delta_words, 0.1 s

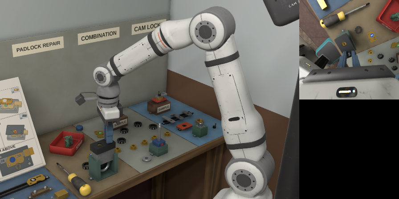R -114 659 1158, 0 100 0, -34 0 94, 15. Base. Camera 792, 1 41 91, 100 -3 0

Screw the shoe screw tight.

R right 1 near 1 ccw 27 B500500500
